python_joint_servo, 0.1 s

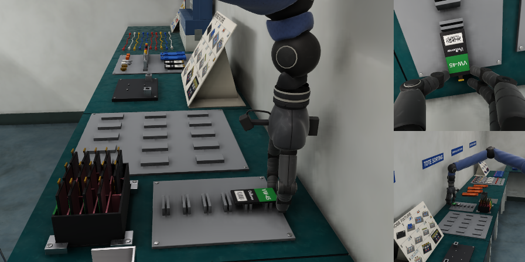R joints 110 45 -125 84 -69 16 61, 861 -446 27, 1 2 -100, 40 92 2, 41, tips 0 -32 177, 15 32 178, -15 30 178. Torso joints 593. Camera 535 -1006 416, 25 89 -39, 96 -27 0
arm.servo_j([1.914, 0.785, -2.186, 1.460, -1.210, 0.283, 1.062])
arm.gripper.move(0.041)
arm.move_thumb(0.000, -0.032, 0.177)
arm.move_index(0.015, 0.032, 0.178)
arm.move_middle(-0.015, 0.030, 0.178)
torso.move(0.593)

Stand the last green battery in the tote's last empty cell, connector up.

arm.servo_j([1.915, 0.785, -2.186, 1.460, -1.211, 0.283, 1.062])
arm.gripper.move(0.025)
arm.move_thumb(0.000, -0.029, 0.176)
arm.move_index(0.015, 0.028, 0.177)
arm.move_middle(-0.015, 0.028, 0.177)
